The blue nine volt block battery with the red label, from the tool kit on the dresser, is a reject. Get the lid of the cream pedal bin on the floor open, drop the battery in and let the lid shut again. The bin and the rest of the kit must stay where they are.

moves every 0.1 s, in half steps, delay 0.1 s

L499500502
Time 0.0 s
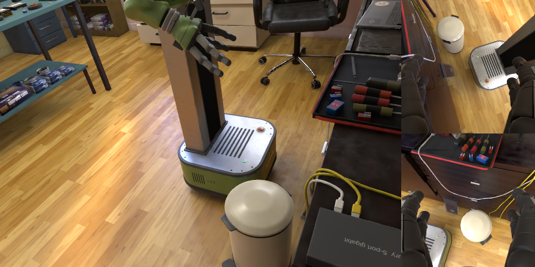C537 R504585438579560487483501402126t518426647i518574647m482574647r482426647e498547510 L578583525454580462432495573126t518574647i518426647m482426647r482574647e542545587

R501500498t500506500i500494500m500494500r500506500
R500500492499498502500t500512500i500489500m500489500r500511500
R503500482499494504500t500511500i500489500m500489500r500511500
R504502472499492504500t500509499i500490499m500490499r500510499
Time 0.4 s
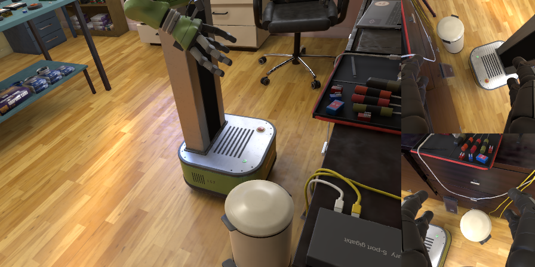C537 R505585436578561489485501401110t518437647i518563647m482563647r482437647e496548508 L578584526454580462432495573126t518574647i518426647m482426647r482574647e542545587

R510504461496490505500t500506500i500489500m500489500r500511500
R514506452495488509500t500505500i500489500m500489500r500511500
R525508451495484509500t500505500i500488500m500488500r500512500
R538510457495482511500t500507500i500489500m500489500r500511500
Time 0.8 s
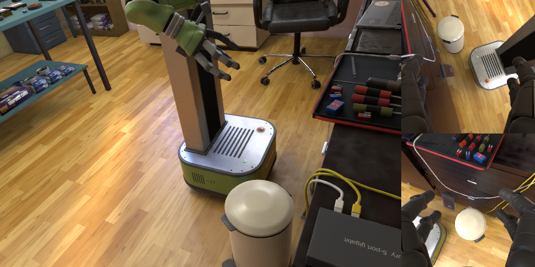C537 R509587426576565495495498400089t518445647i518550647m482550647r482450647e491550500 L578584525454580462432495573126t518574647i518426647m482426647r482574647e542545587

R548510466495482511500t500508500i500489500m500489500r500511500
R558508476495484511500t500508500i500489500m500489500r500511500
R560508481495484511500t500509500i500495500m500495500r500505500
R561508485495484509500t500509500i500495500m500495500r500505500 L499498502
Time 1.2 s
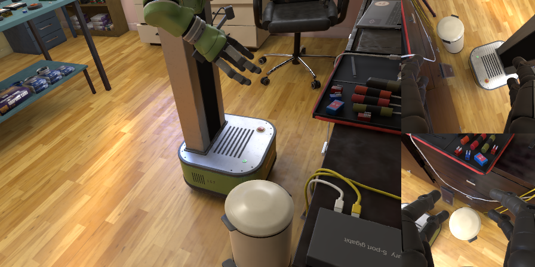C537 R520589420570571503509495401067t518455647i518538647m482538647r482462647e491552494 L578584525454580462432495573126t518574647i518426647m482426647r482574647e542545587

R561510485495484509500t500509500
R562510483495484509500t500503500i500492499m500492499r500508499
R562510483495484509500t500513498i500478495m500478495r500522495
R562510483495486509500t500502500i500498500m500498500r500502500
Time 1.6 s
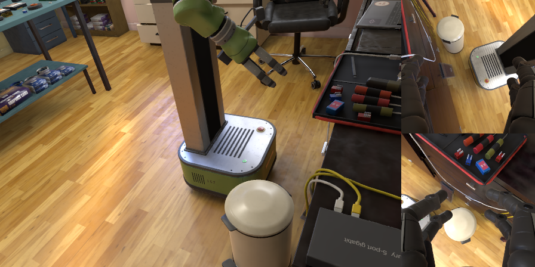C537 R532592417565576508520494402054t518462647i518532646m482532646r482468646e492553489 L578583525454580462432495573126t518574647i518426647m482426647r482574647e542545587

R559508484495486511500i500507501m500507501r500493501e517508463 Le500498500
R559508484495484511500t500496501
R561508485495484509500
R562508483495484509500
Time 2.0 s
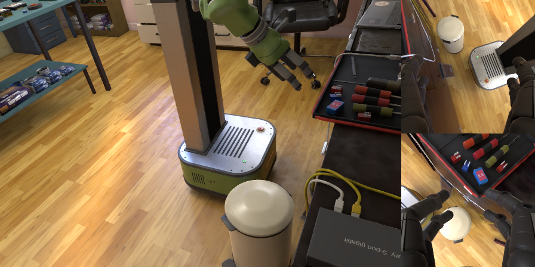C537 R547595413556582514534493406053t518465647i518534646m482534646r482466646e497554479 L578583525454580462432495573126t518574647i518426647m482426647r482574647e541545587

R559508484495484509500
R557508484495484509500
R550508486496486507500
R543506490496490505500
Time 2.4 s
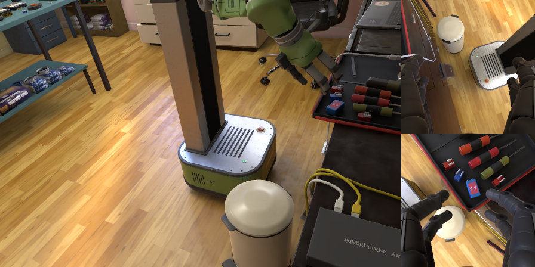C537 R560597409549586518546493411054t518465647i518535646m482535646r482465646e504552470 L578583525454580462432495573126t518574647i518426647m482426647r482574647e541545587

R531502493496492505500
R522500496497494503500
R513500500
hold
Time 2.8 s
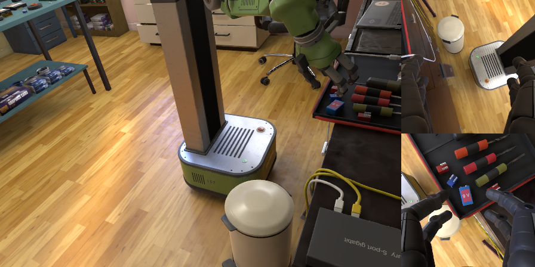C537 R565598408545587519550493413054t518465647i518535646m482535646r482465646e507550467 L578583525454580462432495573126t518574647i518426647m482426647r482574647e541545588

R499496502500500500500
hold
Rt500501500
R503504505t500505500i500495500m500495500r500505500
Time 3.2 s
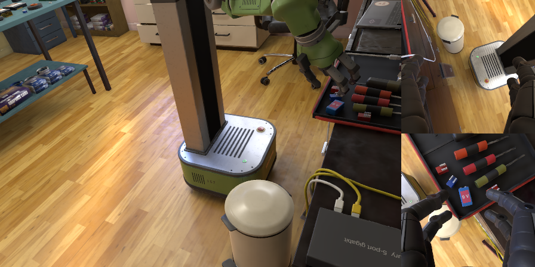C537 R565598407545587519550493413054t518465647i518535646m482535646r482465646e507550466 L578583525454580462432495573126t518574647i518426647m482426647r482574647e541545588

R510512509t500505500
R521522515t500506500i500495500m500495500r500505500
R529534521t500506500i500495500m500495500r500505500
R529540521i500495500m500495500r500505500
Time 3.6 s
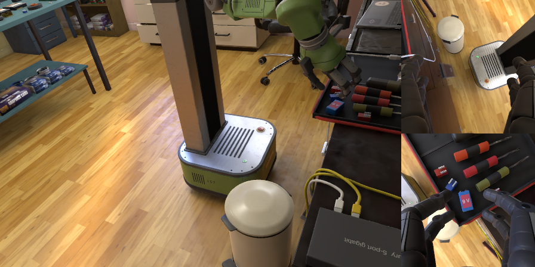C537 R570603410545587519550493414041t518472647i518529647m482529647r482471647e508552468 L578583525454580462432495573126t518574647i518426647m482426647r482574647e541545588

R520540517t500503499
R512536510t500508497i500489497m500489497r500511497
R503534505t500501500i500499500m500499500r500501500
R499526504
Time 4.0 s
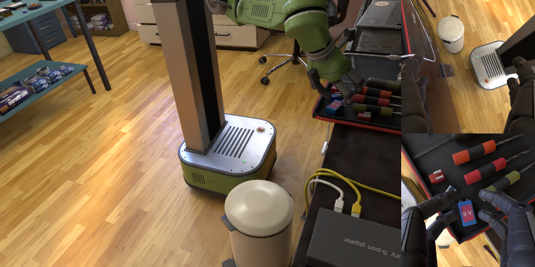C537 R573612412545587519550493414027t518478645i518521645m482521645r482479645e509555469 L578583525454580462432495573126t518574647i518426647m482426647r482574647e541545588

R498518501
R499508502
Rt500499500
hold
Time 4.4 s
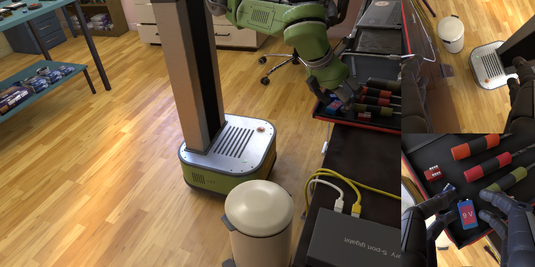C537 R573615412545587519550493413033t518475647i518525646m482525646r482475646e509555469 L578583525454580462432495573126t518574647i518426647m482426647r482574647e541545588

R498498501
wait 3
R499496504
hold
hold
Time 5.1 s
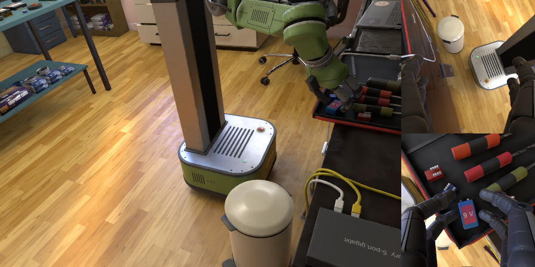C537 R573614412545587519550493413034t518475647i518525646m482525646r482475646e509555469 L578583525454580462432495573126t518574647i518426647m482426647r482574647e541545588

hold
R499500502t500503500i500497500m500497500r500503500
R499502504t500505500i500495500m500495500r500504500
R497502503t500505500r500505500
Rt500505500i500495500m500495500r500504500
Rt500505500i500495500m500495500r500504500
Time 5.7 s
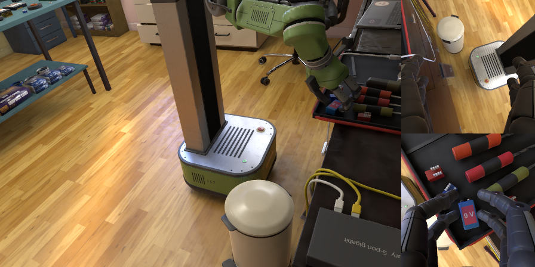C537 R572615413545587519550493413025t518480647i518521646m482521646r482479646e509556469 L578583525454580462432495573126t518574647i518426647m482426647r482574647e541545588

R499498502t500505500m500501500r500499500
Rt500505500i500495500m500501500r500499500
R499496502t500505500i500495500
R499488502t500505500i500495500r500501500
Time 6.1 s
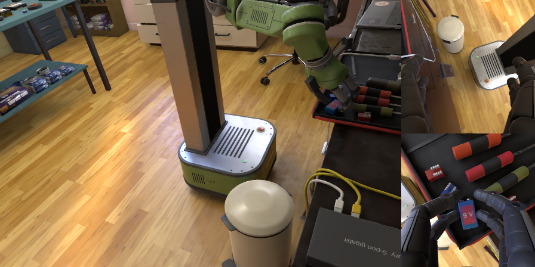C537 R572615413545587519550493413013t518486647i518515646m482521647r482479647e509556469 L578583525454580462432495573126t518574647i518426647m482426647r482574647e541545588

R499478502t500505500i500495500
R499462502t500505500i500495500
R499450502t500505500i500495500
R499448502t500504500i500495500
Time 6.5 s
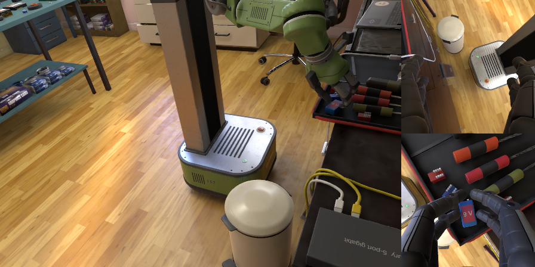C537 R573609413545587519550493413001t518493647i518509647m482521647r482479647e509554470 L578583525454580462432495573126t518574647i518426647m482426647r482574647e541545588

R499452502500498500500t500501500i500499500m500498500r500502500
R499462502t500505497i500492496m500491497r500509497
R499476502t500502500i500496500m500497500r500503500
R499490502500500500500m500496500r500504500
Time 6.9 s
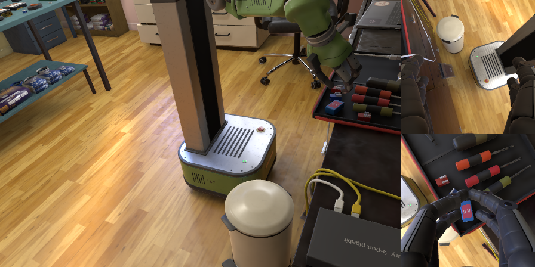C537 R572601413545587519550493414000t518494647i518507647m482518646r482482646e509551469 L578583525454580462432495573126t518574647i518426647m482426647r482574647e541545588

Ri500497500m500498501r500502501
Rt500502499m500496501r500504501
Rm500496501r500504501
Rt500495499i500504499m500497500r500502500
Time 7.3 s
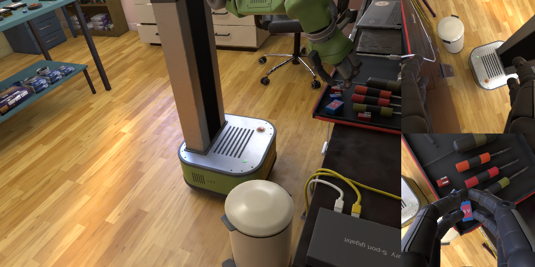C537 R573600413545587519550493414000t518494648i518507648m482514647r482487647e509551469 L578583525454580462432495573126t518574647i518426647m482426647r482574647e541545588

R499502502t500489499i500510499m500504500r500496500
R499506502500502500500t500485499i500515499m500511499r500489499
R499514502500504500500t500486500i500515500m500513500r500487500
R497520503500504500500i500510500
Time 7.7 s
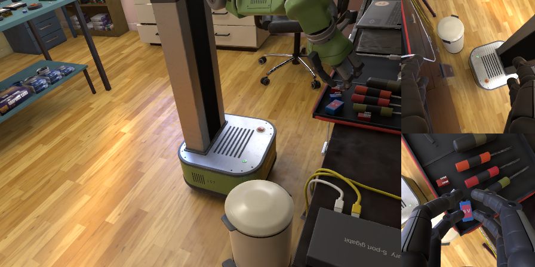C537 R573601412545587519549493413021t518481646i518518647m482518647r482482646e509552469 L578583525454580462432495573126t518574647i518426647m482426647r482574647e541545588

R497524503500504500500
R499524502498506499500
R499522502
R499522504500502500500
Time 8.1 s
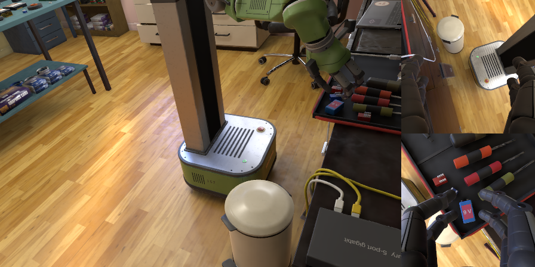C537 R572606413546587517546493412034t518475647i518525647m482525647r482475647e508554471 L578583525454580462432495573126t518574647i518426647m482426647r482574647e541545588

R499520502
R499520502
R499518502
R498516501
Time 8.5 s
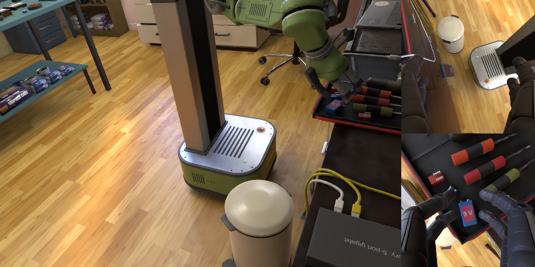C537 R573611413546587517546493411034t518475647i518525647m482525647r482475647e508555471 L578583525454580462432495573126t518574647i518426647m482426647r482574647e541545588

R497512503
R499508504
R499506502
R499504502
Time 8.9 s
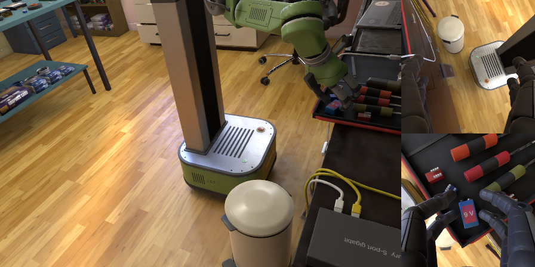C537 R572614413546587517546493411034t518475647i518525647m482525647r482475647e508556471 L578583525454580462432495573126t518574647i518426647m482426647r482574647e541545588

hold
hold
R499500502t500502500i500498500m500498500r500502500
R499502502t500505500i500495500m500494500r500505500
